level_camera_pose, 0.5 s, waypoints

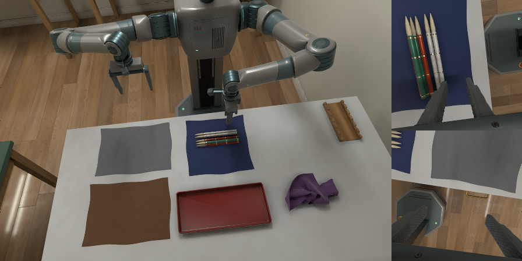R -325 862 743, 0 100 0, -99 0 -11, 128. L 101 1004 661, 0 100 -1, -9 0 100, 40. Base. Camera 1934, -5 86 51, 100 6 0
R419715436500600500401500489128 L525751415500600499491500600040 B500500500

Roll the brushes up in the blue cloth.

L526751416500600500491500600040
